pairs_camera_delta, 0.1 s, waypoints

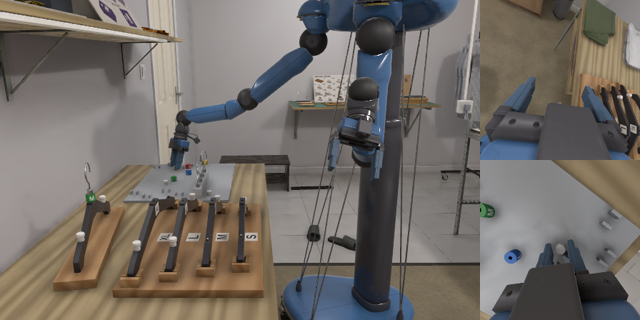R -302 24 1867, -19 98 5, -68 -17 71, 31. L 268 25 943, -23 90 -38, -97 -25 -1, 94. Base. Camera 528, -2 -97 -25

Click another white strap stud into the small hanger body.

R: position x=+0 y=+0 z=+0 grip=-31 | L: position x=+0 y=-1 z=+0 | base forward=+0 left=+0 turn_left=+0.0
